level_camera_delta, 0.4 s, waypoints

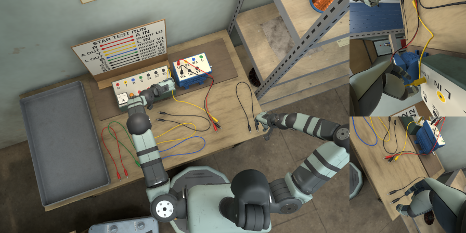R 411 1296 267, 17 94 -28, -54 33 78, 17, tips 13 19 104, 12 60 105, 6 36 62, -8 34 55. L -40 1317 506, -4 70 72, -100 4 -9, 13, tips 13 -22 104, 13 -57 105, 5 -37 61, -8 -33 55. Base. Camera 2268, 0 97 24, 100 0 0

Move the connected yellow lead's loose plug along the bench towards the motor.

R500500500t500500500i500500500m500500500r500501500 L501497488500500500504t500502500i500498500m500500502r500500500 B500500500
